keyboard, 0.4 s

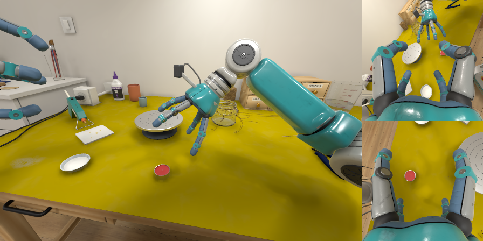R -13 175 325, -67 73 -8, 49 53 69, 126, tips 0 -73 123, 73 0 123, 0 76 122, -76 0 122. L -208 32 210, 75 36 55, 64 -20 -74, 79, tips 0 47 124, 45 0 123, 0 -45 123, -45 0 123. Camera 281, 0 43 90, 100 0 0

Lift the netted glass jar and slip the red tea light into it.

R> d58 r38 w63 k3 e4 j8 ring 1 0 0 L> d42 f29 w23 k10 q4 j1 x1
